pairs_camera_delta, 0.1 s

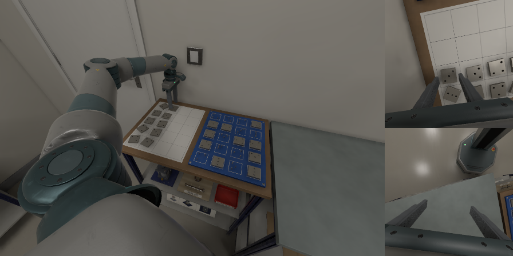R 570 223 242, 0 71 70, -72 -48 49, 128. L -123 -157 928, -1 71 70, -37 65 -66, 58. Base. Head 44 44. Camera 581, 0 -71 -70

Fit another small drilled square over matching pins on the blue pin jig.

R: position x=+0 y=+0 z=+0 rotation rx=+0.1 ry=+0.0 rz=+0.0 | L: position x=-1 y=+10 z=+10 | base forward=+0 left=+0 turn_left=+0.0
